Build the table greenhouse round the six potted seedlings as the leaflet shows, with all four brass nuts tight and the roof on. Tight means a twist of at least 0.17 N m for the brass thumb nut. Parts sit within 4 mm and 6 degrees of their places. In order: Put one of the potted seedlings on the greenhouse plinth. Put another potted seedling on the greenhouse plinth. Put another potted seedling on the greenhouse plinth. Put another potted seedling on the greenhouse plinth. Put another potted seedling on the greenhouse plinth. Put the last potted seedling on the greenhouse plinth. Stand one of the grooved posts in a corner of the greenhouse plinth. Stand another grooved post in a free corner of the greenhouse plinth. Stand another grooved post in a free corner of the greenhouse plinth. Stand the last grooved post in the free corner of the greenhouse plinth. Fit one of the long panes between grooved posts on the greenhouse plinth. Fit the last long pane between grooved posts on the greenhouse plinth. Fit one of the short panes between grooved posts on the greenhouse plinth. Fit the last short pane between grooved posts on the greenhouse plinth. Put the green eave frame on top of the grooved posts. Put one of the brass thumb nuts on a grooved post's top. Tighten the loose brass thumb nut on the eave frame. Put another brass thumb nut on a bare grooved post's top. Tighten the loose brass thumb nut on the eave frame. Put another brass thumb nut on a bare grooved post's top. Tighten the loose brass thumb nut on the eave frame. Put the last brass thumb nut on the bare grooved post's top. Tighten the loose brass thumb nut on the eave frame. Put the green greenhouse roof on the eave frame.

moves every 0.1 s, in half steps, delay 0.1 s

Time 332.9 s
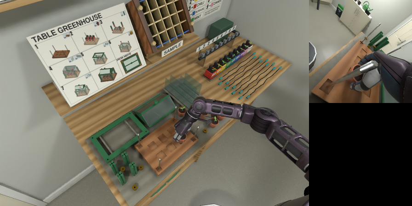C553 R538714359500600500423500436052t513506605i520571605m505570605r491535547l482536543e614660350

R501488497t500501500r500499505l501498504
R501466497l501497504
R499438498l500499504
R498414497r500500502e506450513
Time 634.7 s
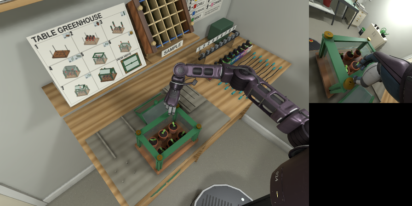C553 R526687383501600499465500407024t514524603i520561605m506562605r492533556l484529551e595640390

R533502519e529490515
R538500504e536490520
R536500489
R526498474
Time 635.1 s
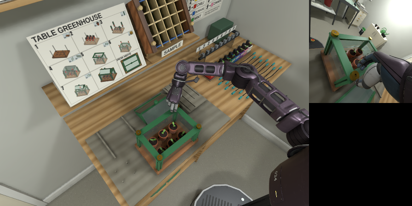C553 R530688387501600500465500406031t506518604i520561605m506562605r492533556l484529551e599639392

R510498463
R493498464
R480500472
R473500484
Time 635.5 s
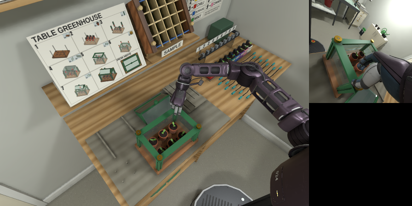C553 R533688382501600500464500407034t514515605i520561605m506562605r492533556l484529551e603638394

R470500498
R473500513
R480500525
R494502532
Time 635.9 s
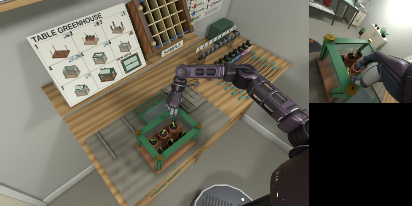C553 R528687380501600500464500407028t517521604i520561605m506562605r492533556l484529551e597639391

R507502533
R521502529
R533502519
R537502505
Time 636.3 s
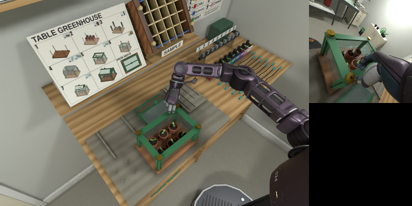C553 R527688386500600499465500406023t510525603i520561605m506562605r492533556l484529551e596640390

R536500489
R526498474
R511498465e513492506
R495498465
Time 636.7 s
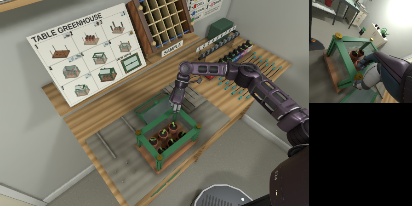C553 R533688385500600500464500407036t510513604i520561605m506562605r492533556l484529551e602639394

R481500470
R474500481
R469500496
R471500511
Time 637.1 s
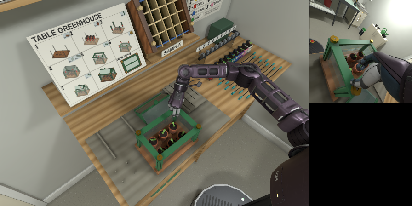C553 R531688380501600500464500407033t517516605i520561605m506562605r492533556l484529551e600639393

R480500525
R494502532
R508502535
R521502529
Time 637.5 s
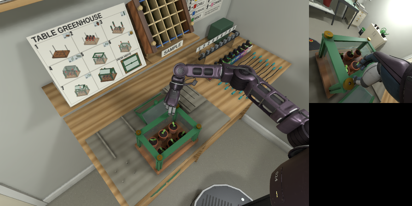C553 R526688383501600499464500407025t514524603i520561605m506562605r492533556l484529551e595639390

R532502520
R537502505
R536500489
R529498474
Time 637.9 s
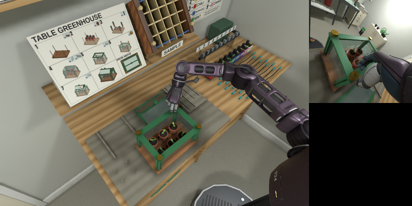C553 R530688387500600500465500406030t505519603i520561605m506562605r492533556l484529551e599640392

R512498464e516490506
R495498465e499490498
R480500472e483496492
R473500484
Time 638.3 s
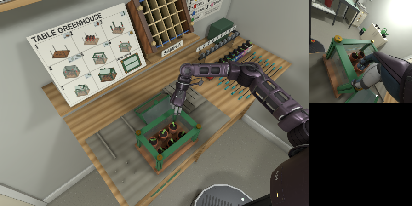C553 R533688383501600500464500407035t513514605i520561605m506562605r492533556l484529551e603638394

R470502498
R471502511
R480502525
R494502532
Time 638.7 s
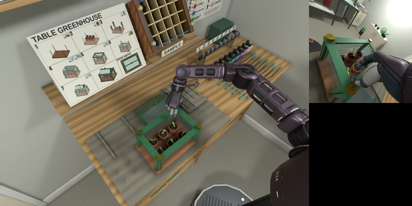C553 R527688380501600500464500407028t517521604i520561605m506562605r492533556l484529551e597639391

R508502535
R522502531
R536500522
R536500512
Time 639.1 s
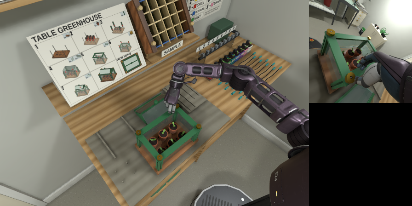C553 R527688386500600500465500407025t510524603i520561605m506562605r492533556l484529551e596640390

R527500509
R515500505
hold
hold
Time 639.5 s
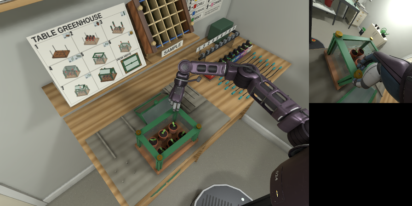C553 R532688389500600500464500407031t512517604i520561605m506562605r492533556l484529551e600640393

hold
hold
hold
hold
hold
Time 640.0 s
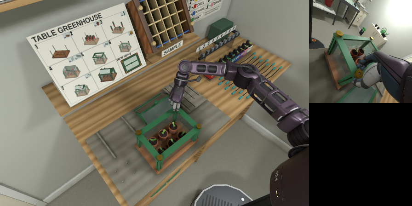C553 R532688389501600500464500407031t513517604i520561605m506562605r492533556l484529551e600640393

R501498497503504501500t500505500i500496500m499496500l499504499
R499498498503508501500
R502498499501510502500m500496500l499503500
R501498497501510502500t500504500i500496500m500496500
R501498497500510500500m500496500
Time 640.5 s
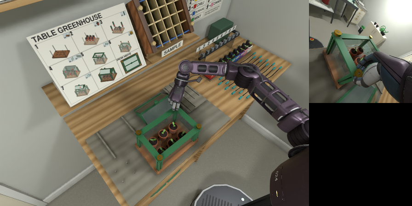C553 R532688389500600501460501408023t513522604i520557605m505558605r492533556l482533550e601639393

R501498497500516500500t500504500i500496500m500496500
R501498497500552500500t500499500i500496500m500496500e548490519
R501498497501590502500t500501500i499500500m501500500
R503498498501606502500t501513496i499496498m500496498r500501499l500500499e580474525
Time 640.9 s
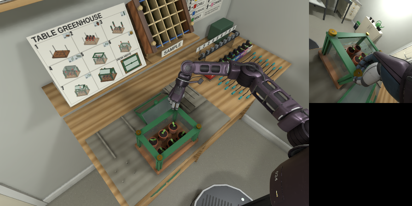C553 R531688389501600501445501416019t512522605i520554605m505554605r492533556l482533550e606639395

R503498498499604503500t503525491i498491497m499491496r500500498l500500498
R501498497499598503500t504530487i498486495m499485493r500500497
R500498496499592503500t504527488l501500498
R500498496499590503500t504527488i498485495m499484493r500500498l501501498e510488501
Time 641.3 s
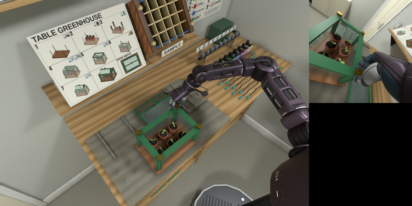C553 R532689389501600501404501472016t513526604i520554605m505555605r492533554l482533549e618633399

R500496496499598503500i498486495r500500498e494502499
R498496497501608502500r500500498l500500498
R499496498501614502500
R499496498501620502500r500500498l500500498e426476474
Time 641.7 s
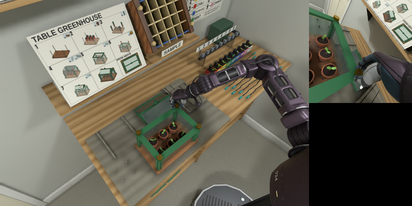C553 R532689389501600500407501537015t513526604i521553605m505555605r492533551l482534546e618632398

R499498498501622502500e405452456
R499498498500620500500e395428436
R500496500502590499500r500501498l500501498e420436442
R500496500502546499500
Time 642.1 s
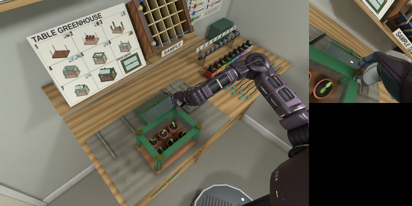C553 R531689389500600500454500589015t513526604i520553605m505554605r492533550l482534545e601624391

R502496499502514499500
hold
Rr500501499l500501500
Rt502519493i498492497m500490496
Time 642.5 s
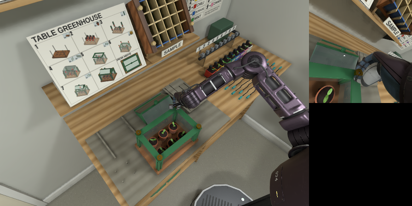C553 R531689389500600500482499598015t513526604i520552605m505554605r492534548l482535543e596620387

R502496499500496500500t500505499i500498499m500498499r500500501l500499500e502492499
R502496499500492500500t500498500i500502500m500501500r500499501l500499500e504490500
R502496499500488500500t500497500i500503500m500504500e508492502
R501498497502474499500t500495500i500506501m500506500l500500501
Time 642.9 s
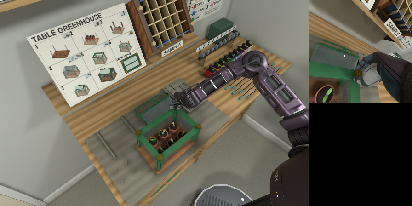C553 R531688389500600500479500598019t513523604i521554605m505555605r492534548l482534543e596618386

R501498497500436500500t500495500r500499502l501499503
R502500496499400498500i500504500m500502500r500500505e583534552
R505500497499382498500t500499500r500500504l501499505e596558557
R504498500500382500500r500500503
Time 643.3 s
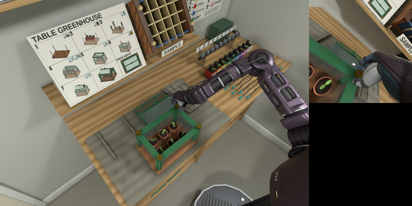C553 R531688389501600500435501576029t513518604i520559605m505560605r492533551l482533546e605620392

R502498499501390502500r500500502
R501498497501402502500
R502500496500408500500r500500502l500500501
R501498497498410501500e508516505
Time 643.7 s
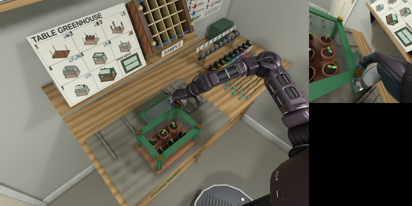C553 R532688389501600501401501513029t513519604i520560605m505560605r492534554l482533549e618628398

R500498500498412501500
R497498499500408500500
R499498498500400500500
R500498496498392501500
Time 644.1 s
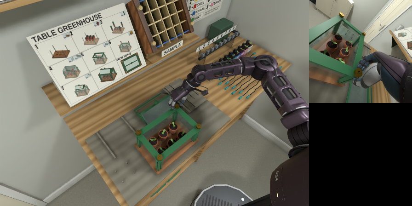C553 R532688389501600502412502453029t513519604i520560605m505560605r492533555l482533550e617632398

R501498494497384499500e410526470
R501498494498404501500
R500498496500446500500
hold
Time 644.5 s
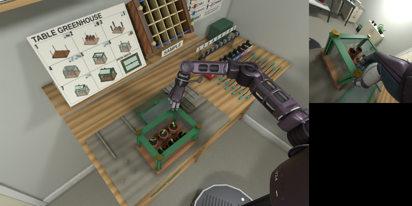C553 R531688389499600500461500408029t513519604i520560605m505560605r492533555l482533550e602638394

hold
hold
R501500497500504500500t500505500i500496500m501495500
R501500497500508500500
